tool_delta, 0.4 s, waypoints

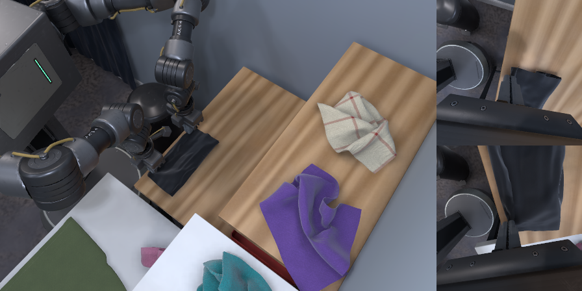R -236 1018 462, 2 100 -1, 80 -3 -60, 2. L -126 1018 602, 3 100 -1, 79 -3 -61, 2. Base. Camera 1842, -2 88 47, 100 3 0

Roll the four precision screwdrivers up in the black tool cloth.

R501501506503500500501 L500500506503500500501 B500500500
